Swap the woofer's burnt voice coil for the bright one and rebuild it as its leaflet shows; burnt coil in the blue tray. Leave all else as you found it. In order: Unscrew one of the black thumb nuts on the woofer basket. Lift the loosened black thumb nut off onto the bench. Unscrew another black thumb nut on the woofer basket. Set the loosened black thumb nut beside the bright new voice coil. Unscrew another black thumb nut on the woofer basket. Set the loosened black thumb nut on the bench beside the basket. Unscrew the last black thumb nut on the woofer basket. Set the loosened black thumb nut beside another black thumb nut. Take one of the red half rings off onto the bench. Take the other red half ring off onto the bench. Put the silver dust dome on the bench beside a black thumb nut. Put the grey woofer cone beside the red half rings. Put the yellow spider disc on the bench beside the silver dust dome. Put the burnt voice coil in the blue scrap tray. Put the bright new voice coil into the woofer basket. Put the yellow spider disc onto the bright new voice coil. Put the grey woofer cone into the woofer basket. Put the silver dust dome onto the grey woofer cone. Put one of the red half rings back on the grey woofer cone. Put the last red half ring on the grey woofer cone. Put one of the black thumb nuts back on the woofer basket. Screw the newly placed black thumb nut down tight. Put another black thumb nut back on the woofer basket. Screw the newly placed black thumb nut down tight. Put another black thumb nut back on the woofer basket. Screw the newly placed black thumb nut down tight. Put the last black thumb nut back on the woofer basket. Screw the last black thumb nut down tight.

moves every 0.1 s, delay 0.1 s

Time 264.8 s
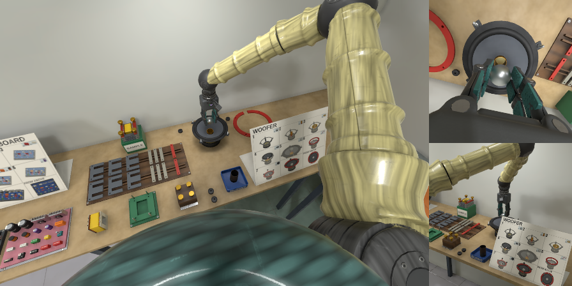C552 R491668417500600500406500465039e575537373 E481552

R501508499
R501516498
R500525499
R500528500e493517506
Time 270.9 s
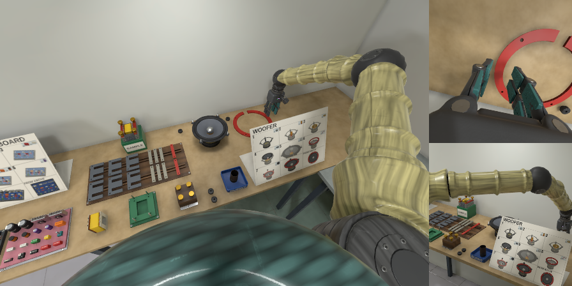C552 R585695461500600500407500464041e612569365 E481552

R499526500
R499521499
R500513499
R499505499
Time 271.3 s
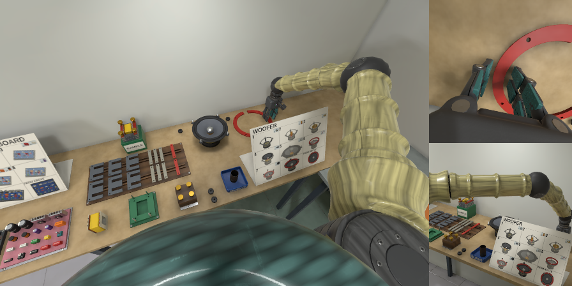C552 R585705461500600500407500464041e608576367 E481552

hold
hold
R500499500500500500478
hold
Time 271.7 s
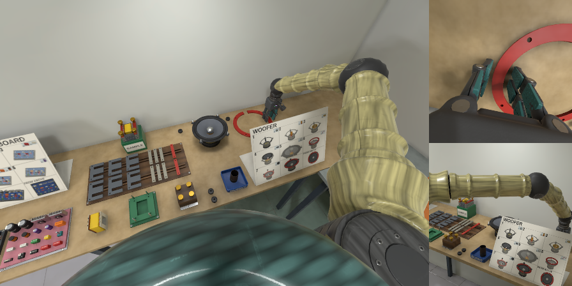C552 R585706461500600500407500464041e607577367 E481552

hold
hold
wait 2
R499490499500500500490
R497479499e509488495
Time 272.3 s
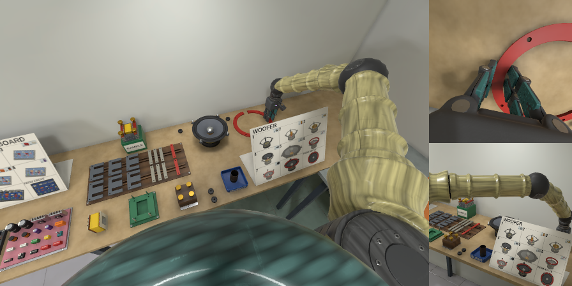C552 R585706461500600500407500464026e607577367 E481552

R492468496
R486461492
R477460488
R470464484
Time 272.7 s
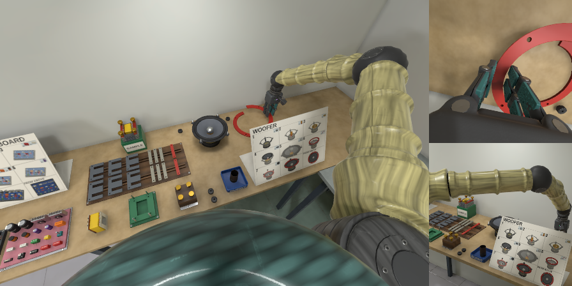C552 R580692459500600501407500465026e611567365 E481552

R464470481e503476496
R461476480e500479497
R458480479e496480499
R457481479e493482501
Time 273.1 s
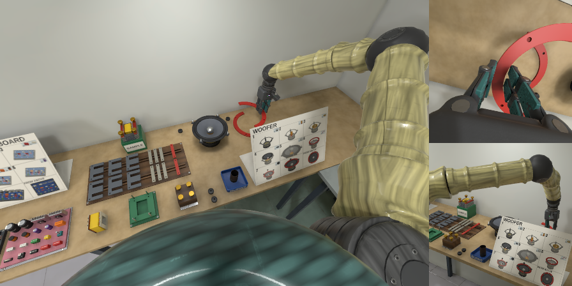C552 R565680450500600500406500465026e613556363 E481552

R457482478
R457482478
R457482478e489483502
R457484479e488486503
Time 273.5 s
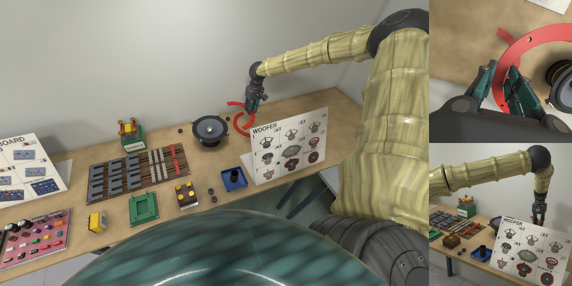C552 R546672441500600500407501464026e609547363 E481552

R461490480e486488504
R466495483e485492505
R477502488
R489507494
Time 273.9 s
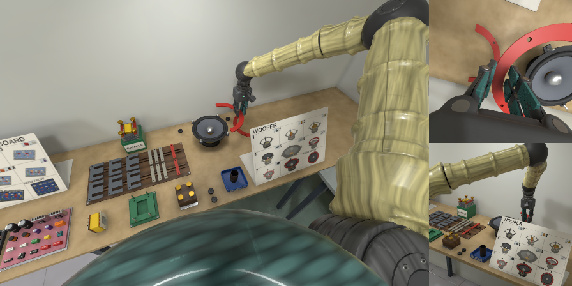C552 R531668433501600500407501464026e603541365 E481552

R496506497
hold
hold
hold
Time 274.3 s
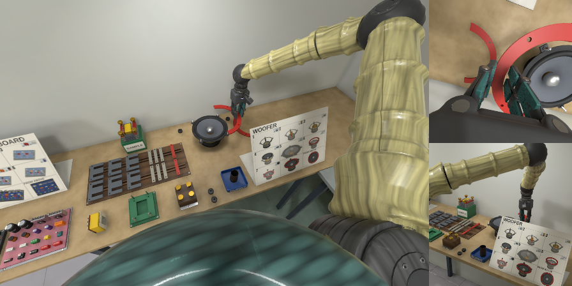C552 R529670431500600500407500464026e600542366 E481552

hold
hold
R490501497
R479502493
R471504489e482499507
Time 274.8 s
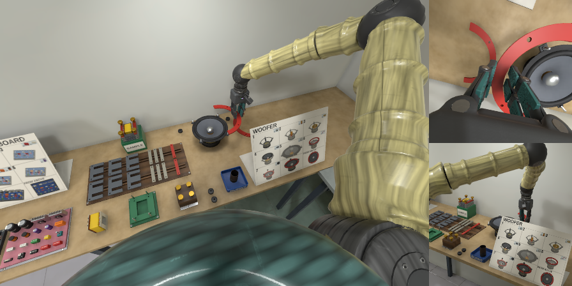C552 R527671431500600500406500465026e599542367 E481552

R469506488e482500507
R478509491e484503507
R488510495e490505505
R496507498
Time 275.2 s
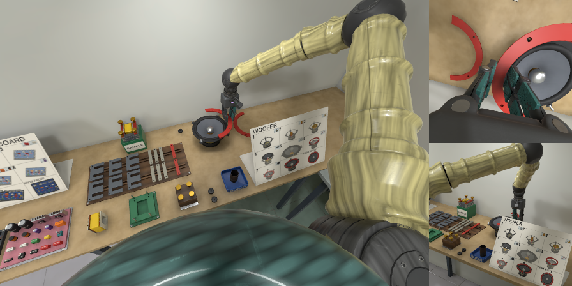C552 R516673427501600500407501464026e592542370 E481552

hold
R499499499
R499499499
hold
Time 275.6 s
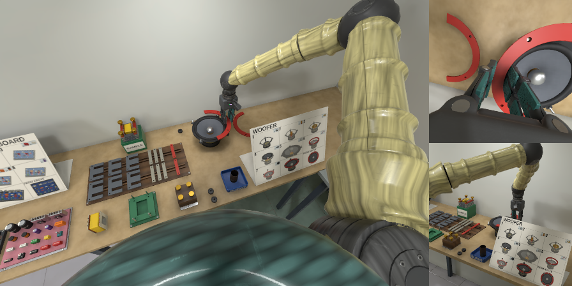C552 R515675426500600500407500464026e590543371 E481552

R500501500
R500502500
R500503499
R499504499
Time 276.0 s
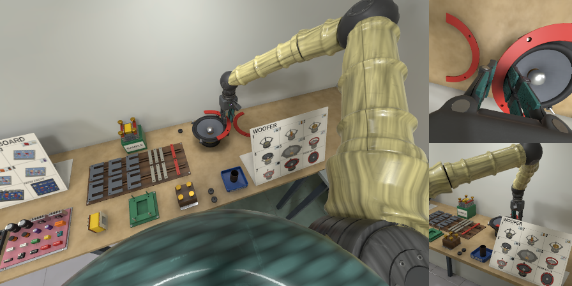C552 R515676426500600500407500464026e590543371 E481552

R499504499
R500504500
R500504500
R500504499
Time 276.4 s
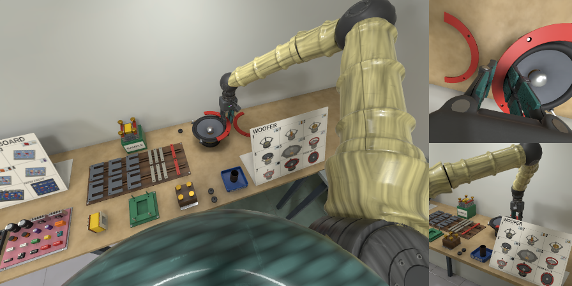C552 R515678426500600500407500464026e589544371 E481552

hold
R499500499
hold
hold
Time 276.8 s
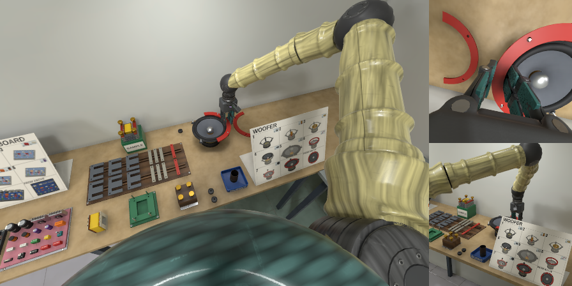C552 R515679426500600500407500464026e589544371 E481552

R500500500500500500510
hold
hold
hold
R499498500
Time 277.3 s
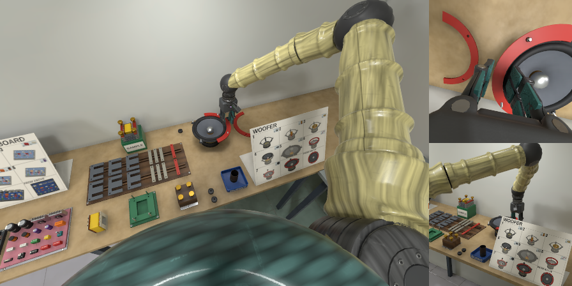C552 R515679426500600500407500464036e589544371 E481552

R500491500
R501481500e508491495
R504471502e512488493
R508467507e514486491
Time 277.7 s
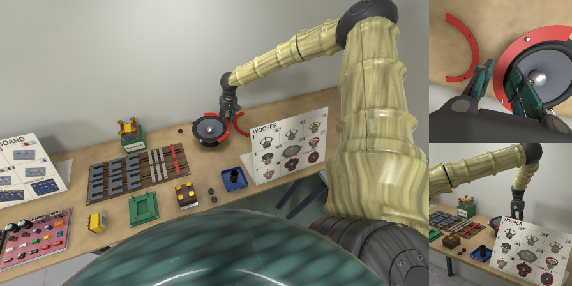C552 R515675426500600500407500464036e591542370 E481552

R515474513
R522487518500500500503
R527505523
R528520524e508520502
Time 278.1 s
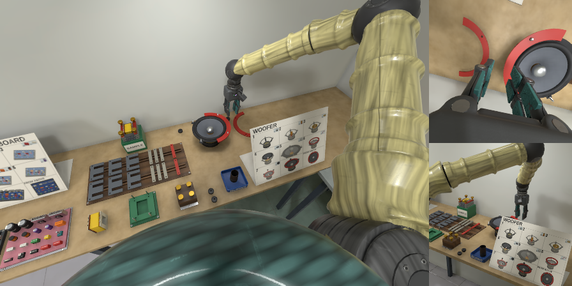C552 R522665432500600500407500464039e597539367 E481552

R523533519e503526505
R516540513e497526507
R508542507e493526508
R501539503
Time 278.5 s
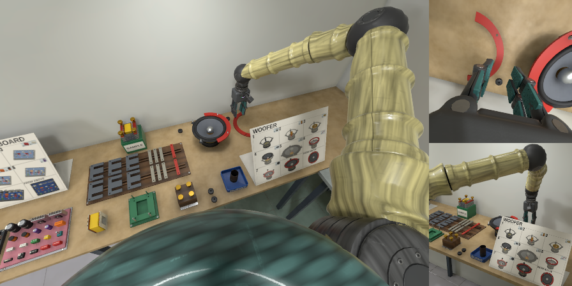C552 R532680441500600499407500465039e596552370 E481552

R499531500
R499520499
R499508499
R499501499
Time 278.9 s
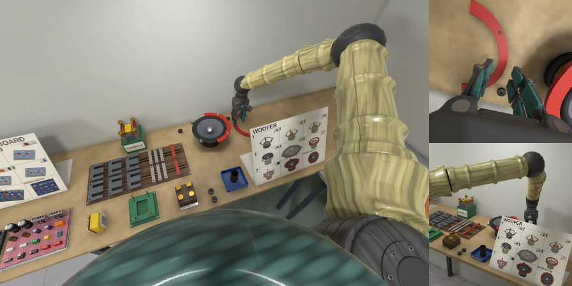C552 R532692441500600499406500465039e594557372 E481552

hold
hold
R499509499
R499519499
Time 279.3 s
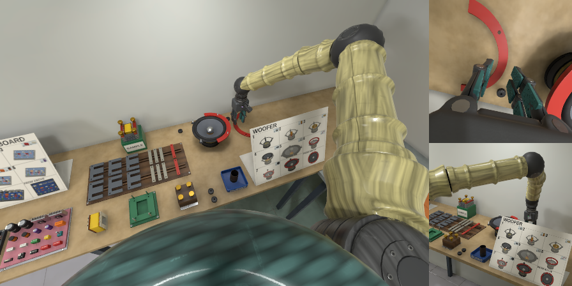C552 R532692441500600500406500465039e593558372 E481552

R499526499e494518504
R499526500e496520503
R500522499e495516503
R501513500
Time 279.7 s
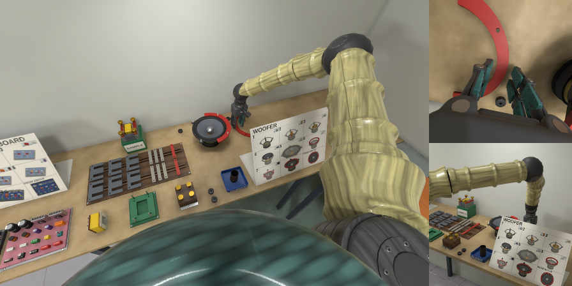C552 R532702441500600499407500465039e591564374 E481552

R500505500
R499501499
R499500499
R500500499500500500480
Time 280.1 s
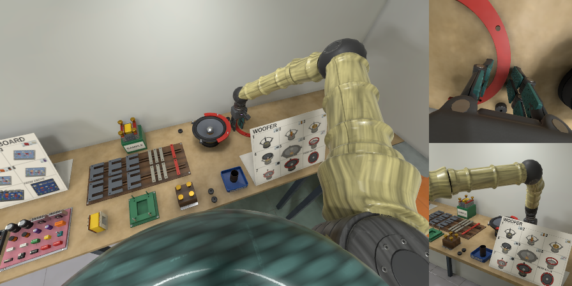C552 R532706441500600500406500465039e590567374 E481552

hold
hold
hold
hold
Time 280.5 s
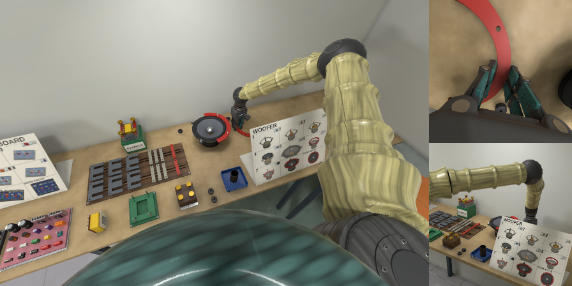C552 R532706441500600500406500465026e590567374 E481552

hold
R499489500501500500490
R499478500
R499465499
R500456499e513475493
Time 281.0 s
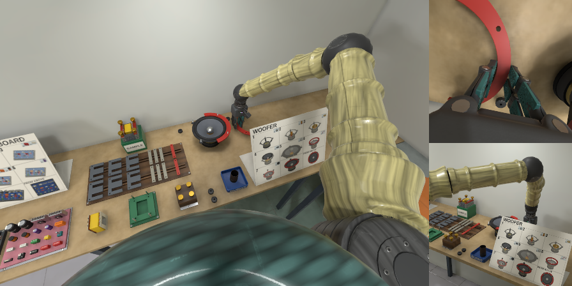C552 R532698441500600501407500464026e592560373 E481552

R500450500e515473491
R498449499e513473491
R491451496e508473492
R482456491e501474494
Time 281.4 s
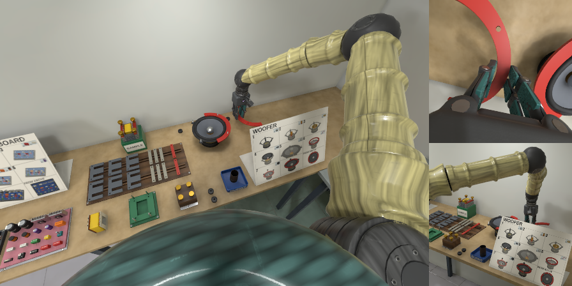C552 R531679441500600501406500465026e597551370 E481552

R470467485e492478498
R461479480e483484503
R456491478e477488506
R454499477e474492507
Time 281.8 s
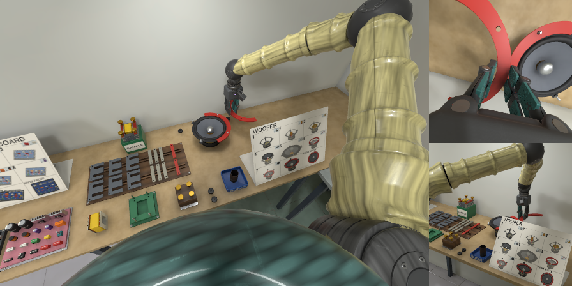C552 R518666434500600501407500465026e594541369 E481552

R453503476e470495508
R454504476e469496508
R454504476e468497508
R454505476e467498507
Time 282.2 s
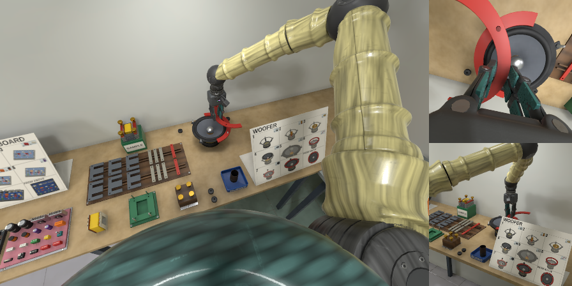C552 R498668423500600501406501465026e581538372 E481552

R457505477e467499506
R461504480e470500505
R470502485
R481501490
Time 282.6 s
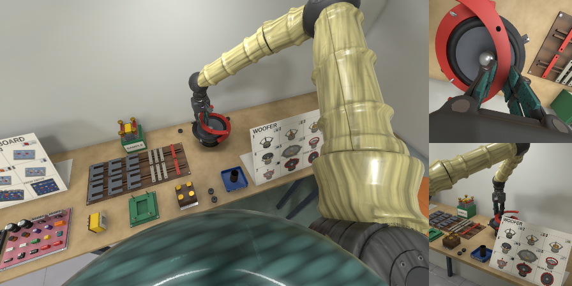C552 R479670413501600501406501465026e565537375 E481552

R491500495
hold
hold
hold
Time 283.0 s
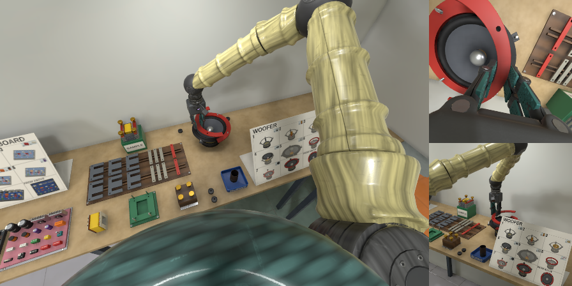C552 R476670412500600500406500465026e562537375 E481552

R493501497500499500500
R486503494
R481506493
R481507493e485507503
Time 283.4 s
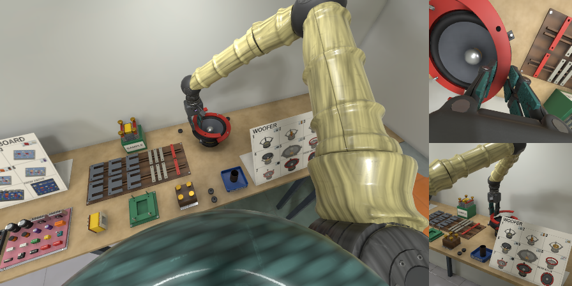C552 R473671410500600500407500464026e560537375 E481552

R487509494
R494509497
R498505499
R499501499
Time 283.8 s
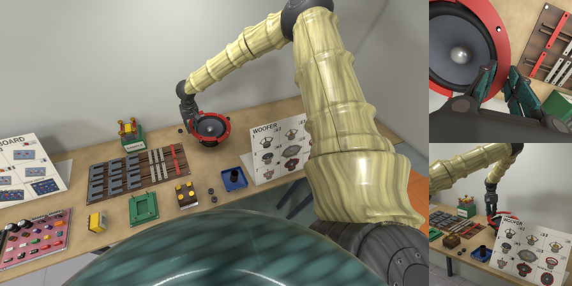C552 R468675408500600500407500464026e554540376 E481552

hold
hold
R500500500
R500501500
R500502500
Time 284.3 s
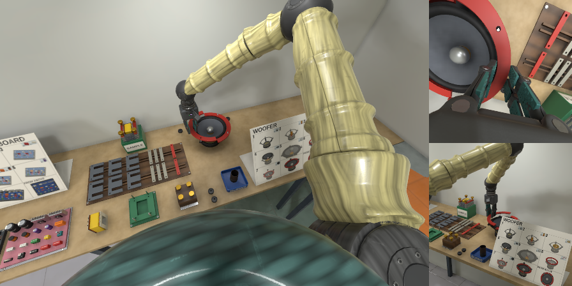C552 R468675408500600500407500464026e554540376 E481552

R500504500
R500504499
R500504499
R500505499
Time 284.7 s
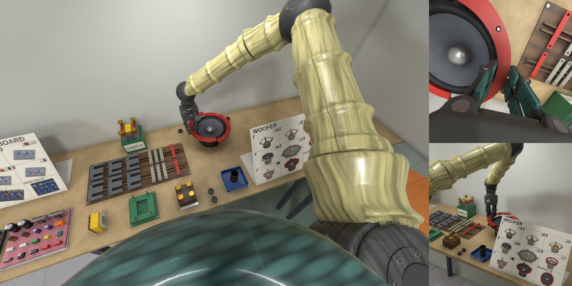C552 R468677408500600500407500464026e554541377 E481552

R499505500
R499504500
R500502500
hold
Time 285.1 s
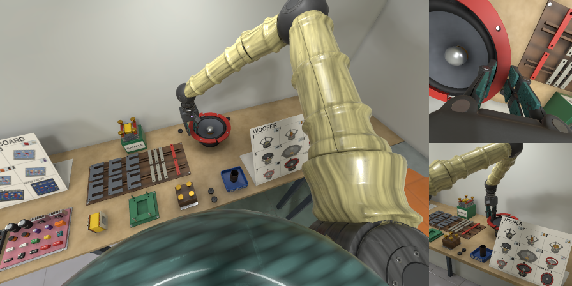C552 R468679408500600500407500464026e553542377 E481552

hold
R500500500500500500510
hold
hold
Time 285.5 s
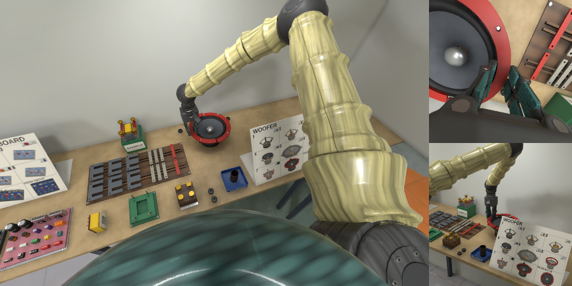C552 R468679408500600500407500464031e553542377 E481552

hold
R500494499
R500485499
R501477495e510486496
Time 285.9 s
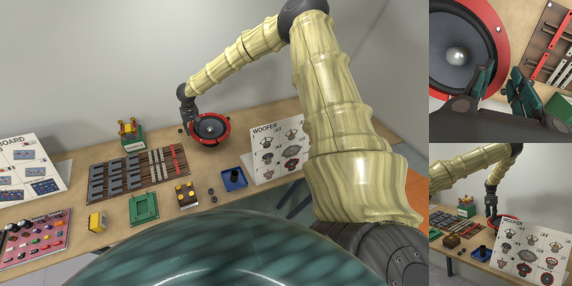C552 R468677408500600500407500464036e553541377 E481552

R503474488e513483495
R508478477e513479493
R513489463e513478492
R516499454e511482493
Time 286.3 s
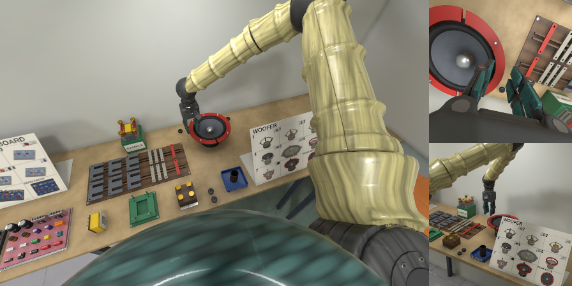C552 R470668401500600501407500464036e558534374 E481552

R516505452e508485494
R517509451e504488495
R517510451e502490496
R517510451e499492497
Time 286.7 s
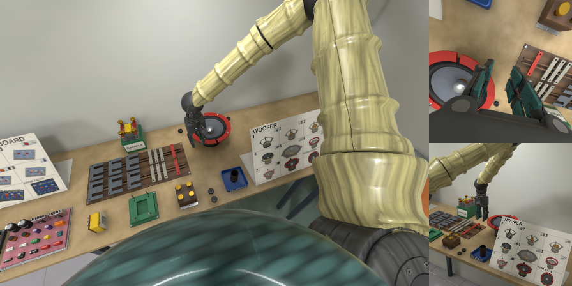C552 R478671379500600501407500464036e561526372 E481552

R517511451e497494498
R517511451499500500503e496497499
R517511451e496500500
R517511451e497504502
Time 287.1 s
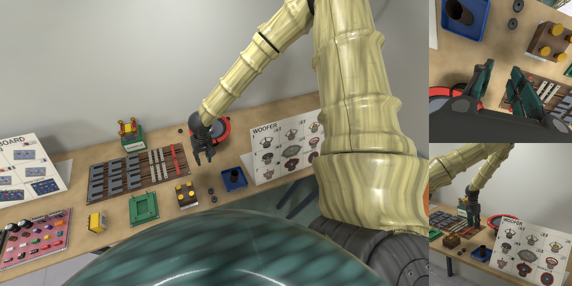C552 R486675358500600501407500464039e560523371 E481552

R517511451e499510504
R517513452e499517506
R516517453e501526509
R514521459e501534511
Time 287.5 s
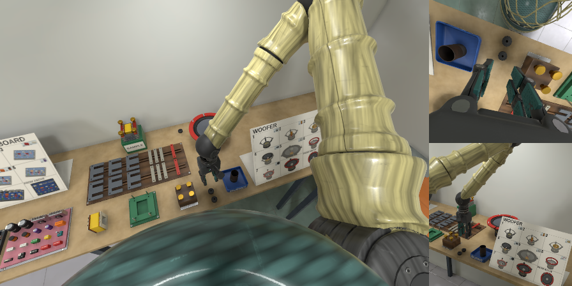C552 R494681337500600501407500464039e559528372 E481552

R512527467e500539512
R508528478e498538510
R503524490e497529507
R500515497e498517504
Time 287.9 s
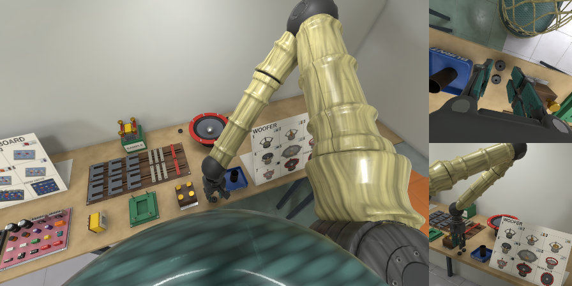C552 R499692324500600500407500464039e559544377 E481552

R500506499
hold
hold
hold
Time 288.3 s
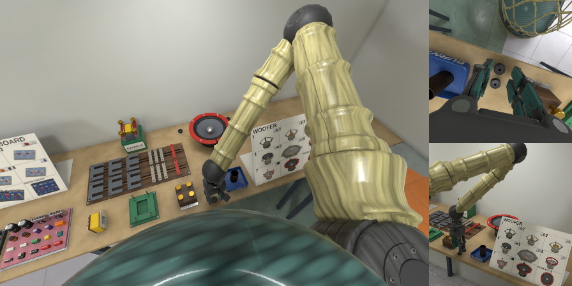C552 R499695324500600500407500464039e559548378 E481552

R500507501
R500515502
R500520501
R499520501
R499516500
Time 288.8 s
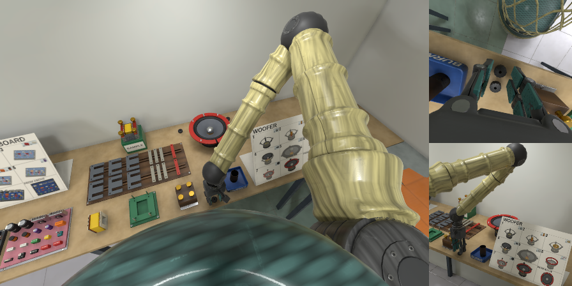C552 R499701324500600500407500464039e558554379 E481552

R500510499
R500505500
hold
hold
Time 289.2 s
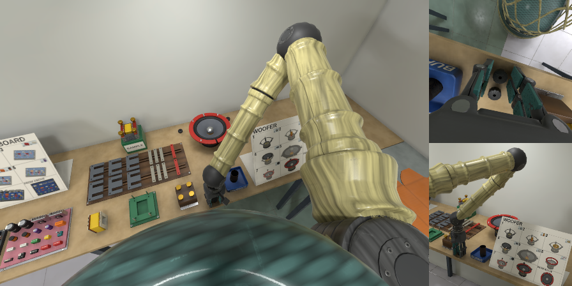C552 R499706325500600500407500464039e558559380 E481552

R500499499500500500480
hold
R500500500
hold
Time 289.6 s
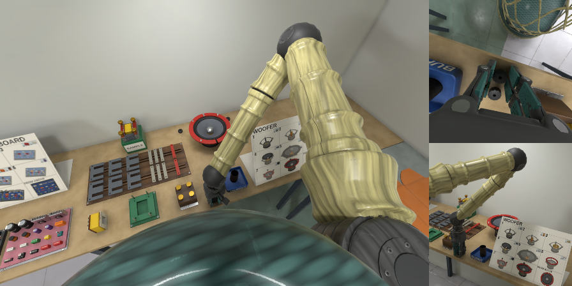C552 R499706324500600500407500464024e558559380 E481552

hold
R500500500500500500493
R500500500500500500504
hold
